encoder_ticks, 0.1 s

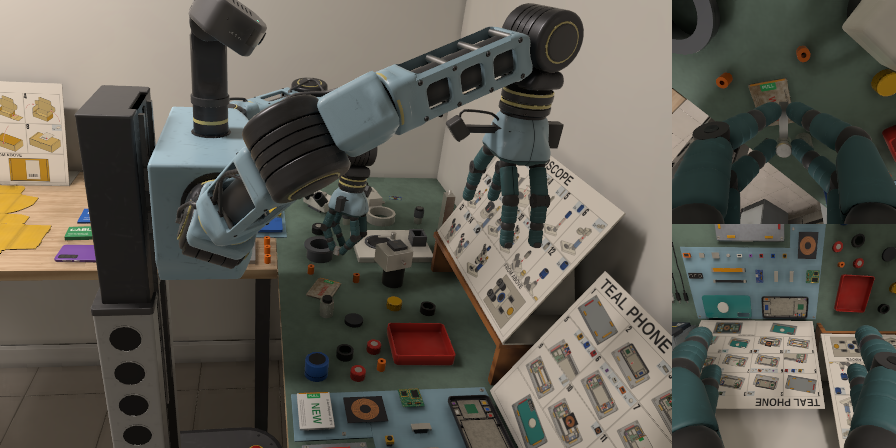R joints 159 43 -140 73 -50 110 105, 442 -358 1227, 0 0 -100, 0 100 0, 112, tips 19 -66 131, 19 66 131, -19 66 131, -19 -66 131. L joints 98 49 -99 131 -82 80 40, 328 112 914, -9 -9 -99, 77 -64 -1, 3, tips 19 9 131, 19 -10 131, -19 -13 133, -19 13 133. Torso joints 649. Base. Camera 116 -973 1530, 16 88 -46, 99 -14 7
3862,2543,459,2879,1482,3299,3247,112,19,-66,131,19,66,131,-19,66,131,-19,-66,131,3167,2608,922,3534,1117,2963,2504,3,19,9,131,19,-10,131,-19,-13,133,-19,13,133,649,0,0,2048

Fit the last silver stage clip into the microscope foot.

3862,2542,459,2878,1482,3299,3247,112,19,-66,131,19,66,131,-19,66,131,-19,-66,131,3187,2652,911,3508,1141,2989,2692,3,19,9,131,19,-10,131,-19,2,127,-19,-1,127,648,0,0,2048
